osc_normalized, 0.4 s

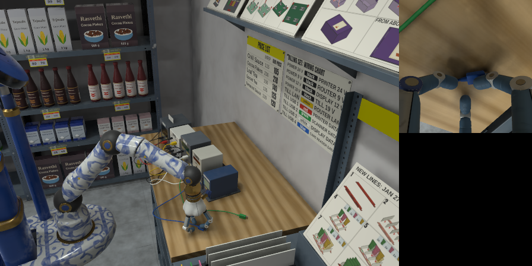R 505 -299 859, 4 -4 -100, -9 -99 4, 27, tips 0 -21 133, 19 11 132, -19 11 132. Base. Camera 115 -1173 1790, 38 80 -46, 90 -43 -2

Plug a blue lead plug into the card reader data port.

[0.018, 0.010, -0.012, -0.102, -0.098, -0.255, 0.61, 0.000, 0.000, 0.000, 0.000, 0.000, 0.000, 0.000, 0.000, 0.000, 0.000, 0.000, 0.000]
